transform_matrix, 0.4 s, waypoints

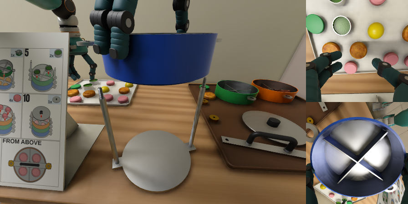R 372 111 248, 3 7 -100, -98 17 -1, 126, tips 0 -82 141, 12 83 141, -12 84 140. L 530 509 93, 1 0 -100, 26 -96 0, 56, tips 0 37 145, 12 -36 147, -12 -36 147. Base. Head 24 30. Camera 191 37 260, 79 35 -50, 41 -91 0
right matrix: -0.171 -0.985 0.027 0.372 -0.982 0.173 0.073 0.111 -0.076 -0.014 -0.997 0.248; gripper: 0.126; thumb: 0.000 -0.082 0.141; index: 0.012 0.083 0.141; middle: -0.012 0.084 0.140
left matrix: 0.965 0.263 0.011 0.530 0.263 -0.965 0.000 0.509 0.011 0.003 -1.000 0.093; gripper: 0.056; thumb: 0.000 0.037 0.145; index: 0.012 -0.036 0.147; middle: -0.012 -0.036 0.147
base: 0.000 0.000 0.000
head: 0.422 0.525

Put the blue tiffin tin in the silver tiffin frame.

right matrix: -0.163 -0.986 0.027 0.372 -0.984 0.164 0.073 0.111 -0.076 -0.014 -0.997 0.244; thumb: 0.000 -0.057 0.149; index: 0.012 0.063 0.148; middle: -0.012 0.062 0.148
left matrix: 0.965 0.263 0.011 0.530 0.263 -0.965 0.000 0.509 0.011 0.003 -1.000 0.094; thumb: 0.000 0.037 0.146
head: 0.420 0.523
